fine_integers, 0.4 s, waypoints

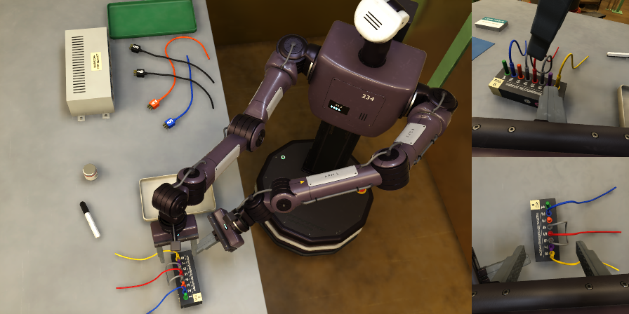R 755 -271 148, 24 19 -95, 62 -79 0, 74. L 701 -240 86, 69 -55 -47, -62 -79 0, 0. Camera 1154 -21 1481, -48 -15 -87, -40 91 6
75512,-27144,14785,-28420,-9829,-4465,7400,70090,-24022,8620,23038,-7949,13814,0

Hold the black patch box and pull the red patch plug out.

75523,-27175,13685,-28427,-9825,-4465,7400,70119,-23988,7585,23041,-7937,13824,0
